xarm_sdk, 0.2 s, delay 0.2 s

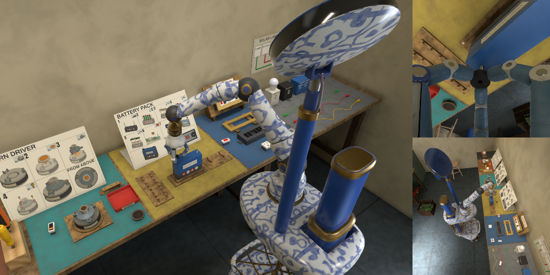R 493 284 140, 1 2 -100, -95 -30 -1, 21, tips 0 -20 132, 15 8 132, -16 9 132. Base. Camera -491 800 1138, 64 -45 -62, -57 -82 0
arm.set_servo_cartesian([493.2, 283.8, 140.5, -179.1, 1.0, -72.4])
arm.set_gripper_position(124)
arm.move_thumb(0.0, -19.6, 131.7)
arm.move_index(15.3, 8.5, 131.7)
arm.move_middle(-15.8, 8.8, 132.2)
base.move(0.0, 0.0, 0.0)

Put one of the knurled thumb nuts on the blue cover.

arm.set_servo_cartesian([492.3, 283.7, 123.1, -179.3, 1.0, -72.4])
arm.set_gripper_position(37)
arm.move_thumb(0.0, -15.6, 129.7)
arm.move_index(9.3, 4.6, 128.1)
arm.move_middle(-10.4, 5.8, 129.4)
base.move(0.0, 0.1, 0.0)
